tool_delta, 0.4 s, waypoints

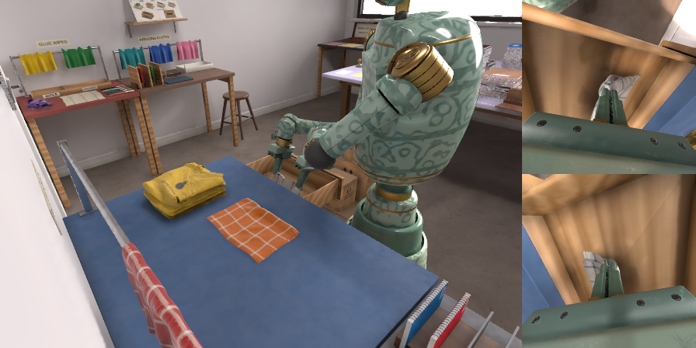R 38 662 1166, -26 96 -14, 74 29 61, 2. L 126 662 1056, -36 93 -10, -70 -34 -63, 2. Base. Camera 1376, -2 50 87, 100 4 0

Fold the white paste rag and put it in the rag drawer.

R499527505489500499498 L501473504514504500498 B500500500
